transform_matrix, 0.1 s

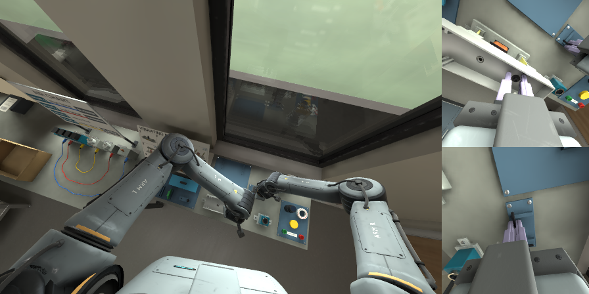R 311 -202 16, 0 0 -100, 99 -15 0, 5. L 195 -55 144, 0 -1 -100, 22 -98 1, 20. Base. Head 8 69. Camera 215 8 966, 36 5 -93, 14 -99 0
right matrix: 0.151 0.989 -0.004 0.311 0.989 -0.151 0.000 -0.202 -0.001 -0.004 -1.000 0.016; gripper: 0.005
left matrix: 0.975 0.221 0.002 0.195 0.221 -0.975 -0.005 -0.055 0.000 0.005 -1.000 0.144; gripper: 0.020
base: 0.000 0.000 0.000
head: 0.141 1.201

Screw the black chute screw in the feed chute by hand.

right matrix: 0.151 0.988 -0.003 0.311 0.989 -0.151 0.001 -0.202 0.001 -0.003 -1.000 0.016; gripper: 0.000
left matrix: 0.967 0.255 0.002 0.195 0.255 -0.967 -0.005 -0.055 0.000 0.005 -1.000 0.145
